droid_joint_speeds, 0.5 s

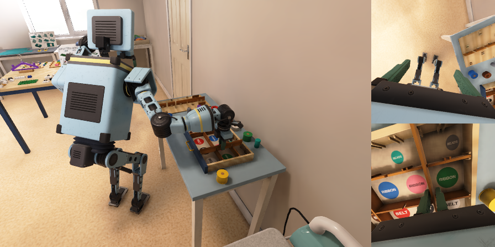R joints -41 37 89 85 76 -98 -4, -24 -753 46, 0 0 -100, -82 -58 0, 15. L joints 152 17 -81 106 122 -98 94, 366 16 303, 0 0 -100, 0 -100 0, 110. Torso joints 325. Base. Camera -846 -826 720, 80 27 -54, 31 -95 -2

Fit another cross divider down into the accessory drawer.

[0.00, 0.00, 0.00, 0.00, 0.00, 0.00, 0.00, 1.00, 0.00, 0.00, 0.00, 0.00, 0.00, 0.00, 0.00, 0.00, 0.000, 0.000, 0.000, 0.000]
